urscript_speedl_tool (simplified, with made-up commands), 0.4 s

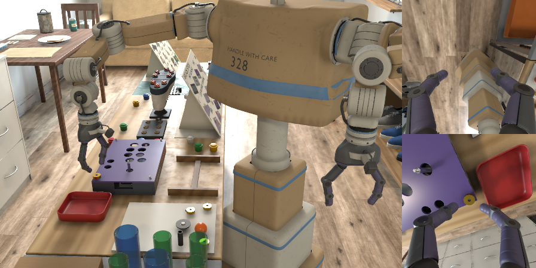R -344 642 1154, 0 100 0, -50 0 -87, 37, tips 0 -27 146, 0 27 147. L 323 537 785, 0 100 0, -100 0 -2, 78, tips 0 48 146, 0 -47 147. Base. Camera 749, -1 43 90, 100 2 0

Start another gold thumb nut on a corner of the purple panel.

right: speedl(in_tool([0.017, 0.000, -0.003, -0.01, 0.00, -0.17]), a=5)
right: rq_move(178)
right: set_thumb([0.000, 0.000, 0.000])
right: set_index([0.000, 0.000, 0.000])
left: speedl(in_tool([0.000, 0.000, 0.000, 0.00, 0.00, 0.00]), a=5)
left: rq_move(97)
left: set_thumb([0.000, 0.000, 0.000])
left: set_index([0.000, 0.000, 0.000])
set_base([0.000, 0.000, 0.000])
